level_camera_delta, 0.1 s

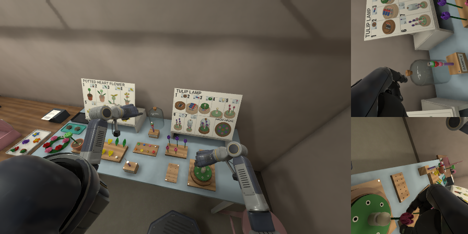R 137 654 287, -11 92 37, -96 -1 -26, 11, tips 15 29 125, 15 66 125, 7 45 63, -10 43 56, -22 42 51. L -269 517 523, -27 77 58, -91 0 -42, 72, tips 15 12 123, 16 -105 124, 6 -44 75, -10 -40 66, -22 -39 60. Base. Camera 1572, 0 71 71, 100 0 0

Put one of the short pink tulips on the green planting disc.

R500501499500500500504t500498500i500504500m500500501r500500500l501500501 L500500500500500500499t500500500i500500500m500500500r500500500l501500500 B500500500
